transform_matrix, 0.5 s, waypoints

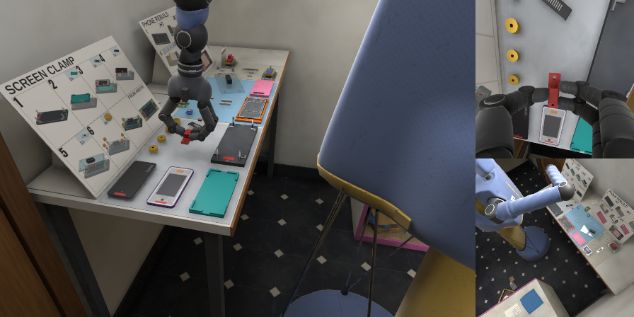R 536 193 922, 8 7 -99, -81 -58 -10, 13, tips 0 -20 158, 15 15 160, -15 15 160. Base. Camera -85 649 1366, 57 -60 -56, -72 -69 0
matrix: 0.583 -0.809 0.076 0.536 -0.812 -0.579 0.071 0.193 -0.013 -0.103 -0.995 0.922; gripper: 0.013; thumb: 0.000 -0.020 0.158; index: 0.015 0.015 0.160; middle: -0.015 0.015 0.160
base: 0.000 0.000 0.000

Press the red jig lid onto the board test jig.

matrix: 0.569 -0.738 0.361 0.573 -0.822 -0.520 0.232 0.086 0.016 -0.429 -0.903 0.963; gripper: 0.000; thumb: 0.000 -0.010 0.153; index: 0.015 0.007 0.156; middle: -0.015 0.007 0.156
